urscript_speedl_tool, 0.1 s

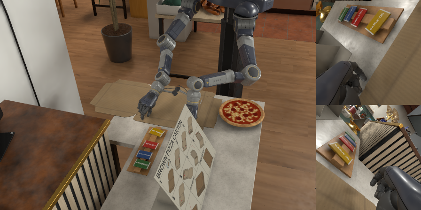R -127 1101 1294, -36 89 -28, -37 -41 -83, 36, tips 14 12 113, 15 83 115, 6 44 74, -10 40 66, -21 39 59. L 110 1109 1216, 25 96 8, 58 -22 79, 37, tips 15 -11 114, 15 -82 114, 6 -44 74, -10 -41 66, -21 -39 60. Base. Camera 1121, -3 62 79, 100 5 0

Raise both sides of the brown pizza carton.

speedl(in_tool([0.000, 0.002, 0.008, 0.00, 0.00, 0.00]), a=5) # right
rq_move(155) # right
set_thumb([0.000, 0.000, 0.000]) # right
set_index([0.000, 0.000, 0.000]) # right
set_middle([0.000, 0.000, 0.000]) # right
set_ring([0.000, 0.000, 0.000]) # right
set_little([0.000, 0.000, 0.000]) # right
speedl(in_tool([0.003, 0.041, 0.010, 0.03, -0.02, 0.08]), a=5) # left
rq_move(154) # left
set_thumb([0.000, 0.000, 0.000]) # left
set_index([0.000, 0.000, 0.000]) # left
set_middle([0.000, 0.000, 0.000]) # left
set_ring([0.000, 0.000, 0.000]) # left
set_little([0.000, 0.000, 0.000]) # left
set_base([0.000, 0.000, 0.00])
